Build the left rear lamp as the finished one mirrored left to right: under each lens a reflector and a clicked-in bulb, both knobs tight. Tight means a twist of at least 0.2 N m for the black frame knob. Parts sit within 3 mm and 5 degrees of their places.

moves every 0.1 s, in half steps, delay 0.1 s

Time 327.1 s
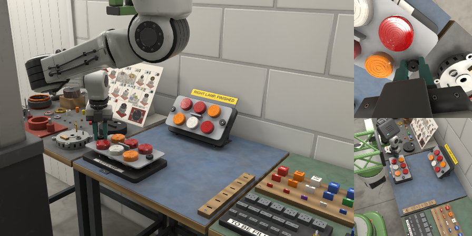C520 R429637564500600500400500490025e412555486

R501500498500480500510
R501500498500454500507
R501500498500424500500
R501500498500402500500e504512498
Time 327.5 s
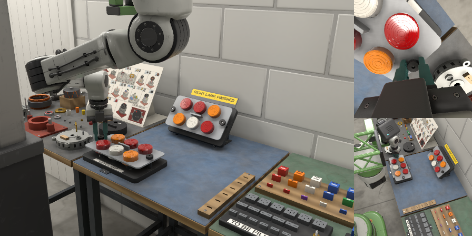C520 R429638564500600500408500461032e413556485

R500500500500390500500
R500498500500388500500
R500500500500390500500e505514496
R499498502500390500500
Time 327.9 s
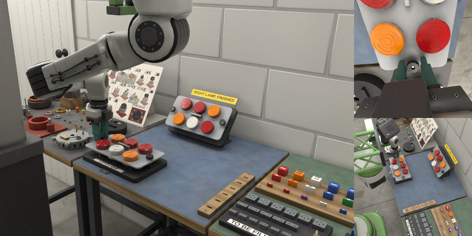C520 R429637564500600500465500406032e413559484

R500500500500390500500
R501500498500390500500
R500500500500390500500e507516497
R500500500500390500500
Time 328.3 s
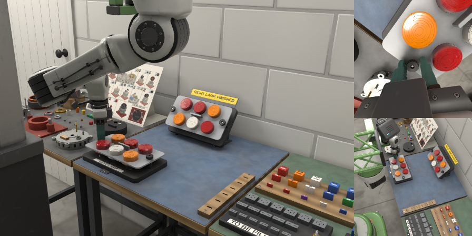C520 R429638564500600500545500410032e415564483

R500498500500390500500
R501500498500388500500
R500500500500388500500e509518497
R500500500500390500500
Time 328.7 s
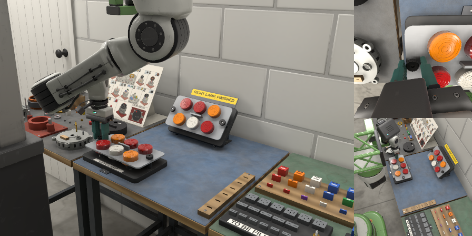C520 R429638564500600500596500472032e417568482

R498498499500390500500
R500500500500390500500
R500500500500390500500e514522497
R500500500500390500500
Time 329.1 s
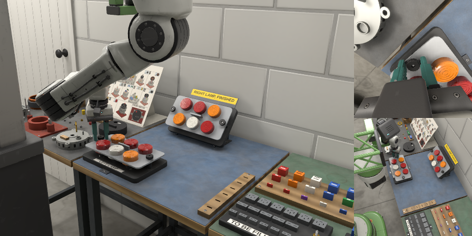C520 R429638564500600500586500550032e420573481

R500500500500390500500
R500500500500390500500e517524497
R502500501500390500500
R501498498500390500500
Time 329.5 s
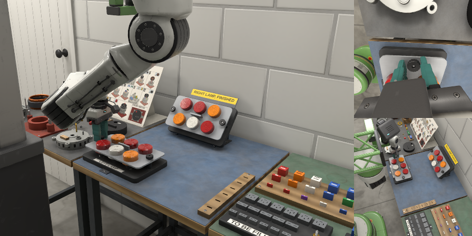C520 R429638564500600500522500597032e424579481

R501498498500390500500e521524497
R500500500500390500500
R500500500500390500500e522522500
R500500500502390501468
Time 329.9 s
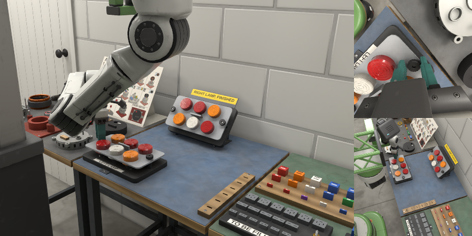C520 R429638564500600500444500583032e429584481

R500498500502390501500
R502500501500404500500e521518502
R500500500500478500500
R501500498500556500500
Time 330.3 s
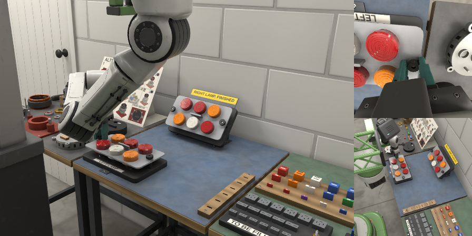C520 R429638564500600500409500541025e433587481

R501500498500596500500e477478499
R501500498500604500500
R501500498500606500500
R501500498499606502500e476474501
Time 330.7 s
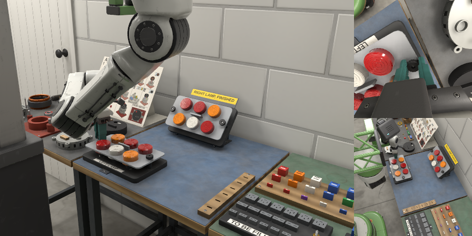C520 R428638564500600501459500591025e428583480

R501500498499606502500
R502500497500604500500
R502500497500604500500e478476500
R502500497500606500500
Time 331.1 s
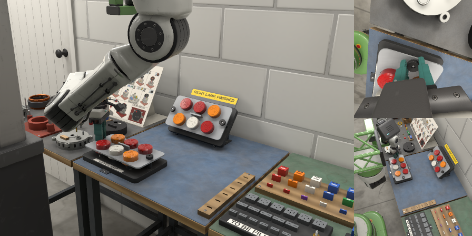C520 R428638564500600501533500594025e424578481

R502500497500606500500
R502500497499604502500e482474502
R502500497499604502500
R502500497497606501500
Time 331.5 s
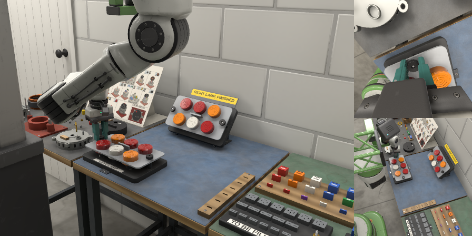C520 R429638564500600501589500545025e420573481

R502500497497606501500
R501500496497606501500e484472506
R501500496499604502500
R501500496499604502500
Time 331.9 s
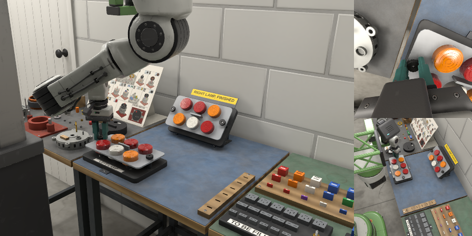C520 R429638564500600501596500471025e417568482

R501500496499606502500
R501500496499606502500e488474507
R501500496499604502500
R501500496499602502500
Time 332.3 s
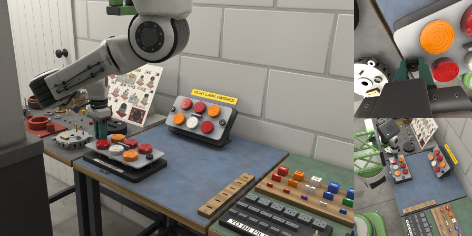C520 R429638564500600500549500413025e415564483

R502500497500590500500
R502500497500572500500
R502500497500542500500
hold
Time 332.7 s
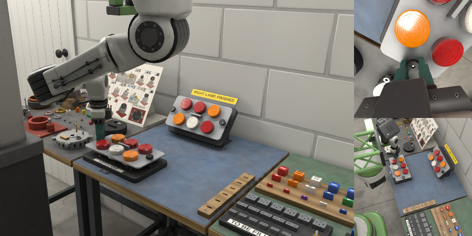C520 R429638564500600501503501400025e414562484

hold
R500500500500500500500
hold
hold
hold
R500500500500500500511
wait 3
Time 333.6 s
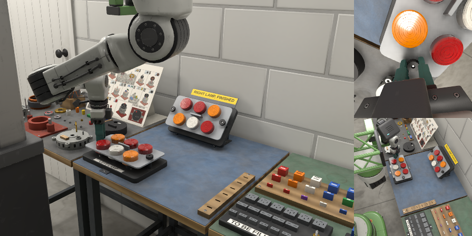C520 R429638564500600501502501400024e414562484

hold
hold
R501498498
R501486498500504500500
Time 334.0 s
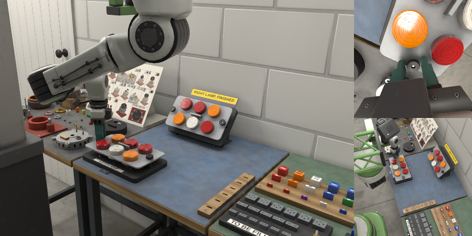C520 R429638564500600501502501400035e414562484

R502470497
R513454487498494499500
R527446477498480499503
R547462462500470500500
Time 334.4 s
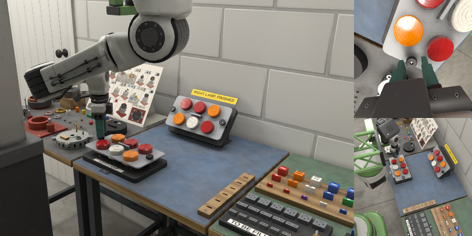C520 R431629561500600500507500400035e412559482

R564484451500466500500
R571498444498464499500e498520470
R574500443498462499500
R574500443500462500500
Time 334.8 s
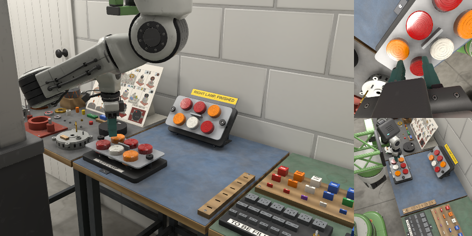C520 R446627550500600500533500406038e411563475

R574500443500462500500
R572500442498462499500
R572500442498462499500
R574500443498462499500
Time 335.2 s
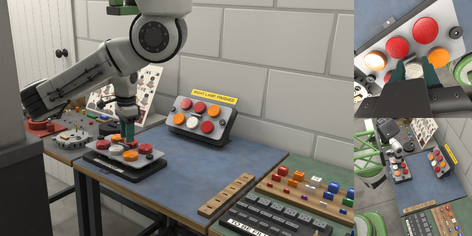C520 R462627538500600501558500418038e414571469

R571500444500462500500
R569506447500464500500
R565516450498466499500e521528494
R545530465498474499500e506508502
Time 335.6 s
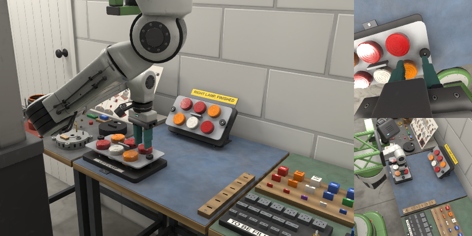C520 R476629526500600501578500437038e419579466

R521542483499484502500e502502501
R505542496
R501530498
R498516499
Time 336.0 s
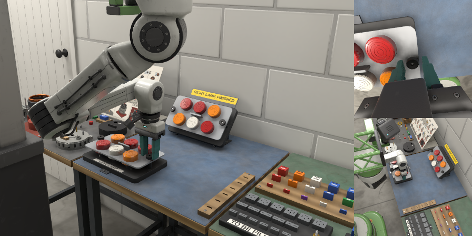C520 R479637524499600500582501443038e420580466

hold
hold
hold
R500500500501500498462
hold
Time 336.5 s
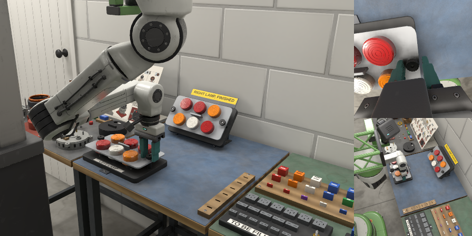C520 R479638524500600500582500443038e420580465

hold
hold
hold
hold
